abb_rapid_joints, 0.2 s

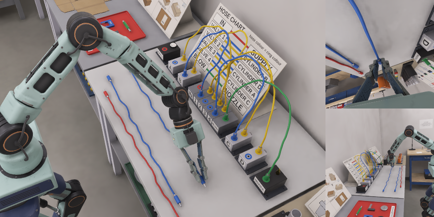R joints -14 48 -31 100 -32 33 -65, 540 -258 52, 3 -64 -76, 100 -5 9, 12. Torso joints 376. Base. Camera 149 -757 1121, 29 58 -76, 90 -44 0
MoveAbsJ [-14.4,48.4,-31.4,100.2,-31.9,32.9,-65.0], vmax, fine, tool0;
g_MoveTo 12.1;
Set_torso [376.2];
Set_base [0.0,0.0,0.0];

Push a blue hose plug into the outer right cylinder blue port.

MoveAbsJ [-9.4,44.3,-27.9,98.3,-26.7,34.7,-66.5], vmax, fine, tool0;
g_MoveTo 0.0;
Set_base [-0.1,0.0,0.0];
